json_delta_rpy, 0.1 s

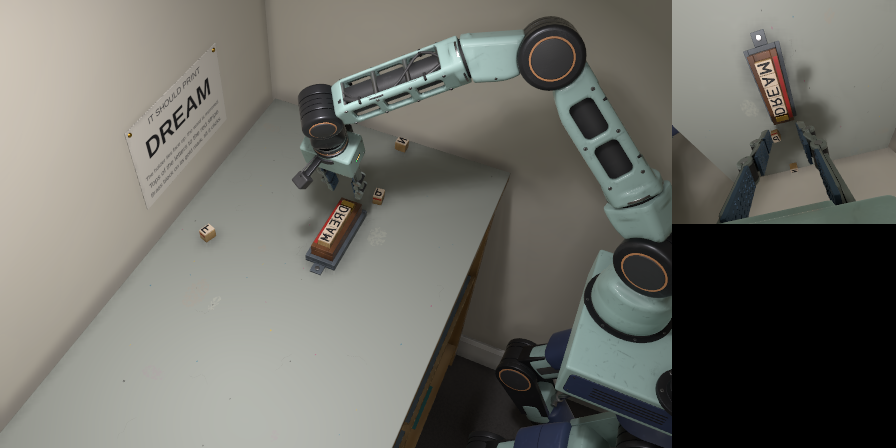R 582 -34 938, -1 -36 -93, 100 0 -1, 44. Base. Camera 204 816 1916, 27 -59 -76, -90 -43 1

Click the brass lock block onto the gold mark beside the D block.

{"arm": {"position": {"x": -0.3, "y": 6.8, "z": 20.9}, "rotation": {"roll": 0.1, "pitch": -0.2, "yaw": 0.1}}}
